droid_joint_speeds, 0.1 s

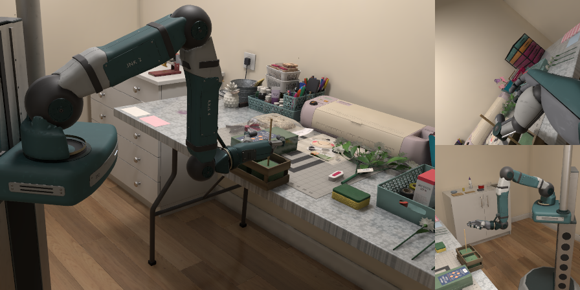R joints -35 58 120 -96 92, 519 362 192, 30 95 12, 95 -31 4, 36, tips 16 12 112, 15 82 113, 6 44 74. Torso joints 623. Camera 459 -925 655, -6 93 -37, 100 8 5

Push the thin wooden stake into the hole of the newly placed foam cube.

done
